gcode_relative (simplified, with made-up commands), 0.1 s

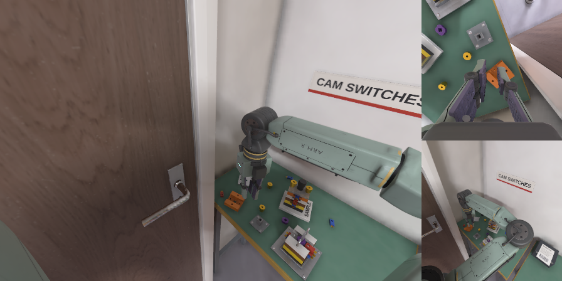R 609 147 108, -2 -2 -100, -73 69 0, 18. Base. Camera 230 48 548, 70 45 -55, 54 -84 0

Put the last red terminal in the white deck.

G91 G1 X5.1 Y21.0 Z-10.3 A0.4 B-0.1 C-3.0 S17.8
